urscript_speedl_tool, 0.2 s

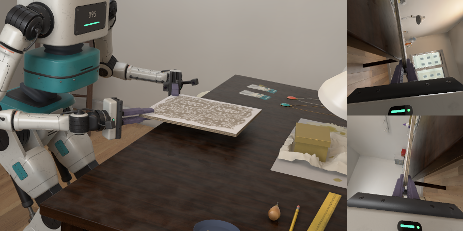R -20 634 1850, 83 -1 56, 3 100 -2, 12. L 68 635 2074, 1 -2 -100, -3 -100 2, 12. Camera 676, 3 32 95, 100 -10 0

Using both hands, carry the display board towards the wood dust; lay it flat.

speedl(in_tool([0.020, -0.003, -0.028, 0.00, 0.00, 0.00]), a=5) # right
rq_move(255) # right
speedl(in_tool([-0.017, 0.004, 0.035, 0.00, 0.00, 0.00]), a=5) # left
rq_move(255) # left
